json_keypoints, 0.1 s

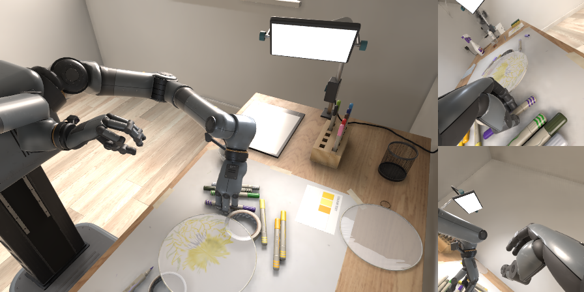R 388 143 251, 73 35 -58, 55 20 81, 30, tips 17 24 123, 26 70 125, 6 70 124, -13 40 66. L 562 260 17, -2 1 -100, -29 96 1, 11, tips 17 -32 124, 25 -60 125, 6 -59 125, -13 -41 61. Camera 831 -209 686, -40 65 -64, 86 50 -2
{"right": {"points": [299.8, 100.6, 321.0, 374.0, 138.1, 231.0, 401.2, 148.2, 271.3], "thumb": [17.0, 23.8, 123.4], "index": [25.6, 69.7, 124.5], "middle": [5.6, 70.3, 124.3], "ring": [-13.1, 40.1, 66.4]}, "left": {"points": [564.0, 259.1, 137.1, 557.5, 274.7, 17.2, 566.5, 244.9, 16.9], "thumb": [16.8, -31.8, 123.9], "index": [24.6, -59.5, 125.1], "middle": [5.6, -59.3, 124.6], "ring": [-13.3, -41.2, 61.2]}}

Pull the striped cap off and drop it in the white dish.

{"right": {"points": [299.9, 101.1, 321.2, 374.2, 138.4, 231.2, 401.3, 148.4, 271.2], "thumb": [17.1, 23.7, 124.1], "index": [25.5, 70.1, 124.7], "ring": [-13.0, 40.0, 66.9]}, "left": {"points": [564.0, 259.3, 140.4, 559.3, 269.5, 20.6, 565.0, 250.3, 20.4], "thumb": [17.2, -36.4, 122.4], "index": [24.7, -56.9, 124.4], "middle": [5.6, -57.1, 123.8], "ring": [-13.2, -41.2, 61.1]}}
